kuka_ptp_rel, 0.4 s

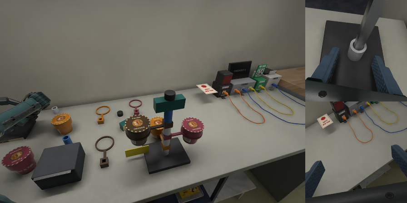R joints 124 85 -94 124 -103 68 37, 474 -351 1202, 82 6 -57, 8 -100 0, 110. L joints 49 61 -51 51 20 -88 -79, 404 747 897, -27 76 -59, 94 34 1, 54. Torso joints 397. Base. Head 14 34. Camera 115 22 1343, 80 20 -57, 25 -97 0

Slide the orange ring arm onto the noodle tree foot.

L: PTP_REL {A1 0.10, A2 0.25, A3 0.27, A4 4.21, A5 -0.05, A6 -3.93, A7 1.03}
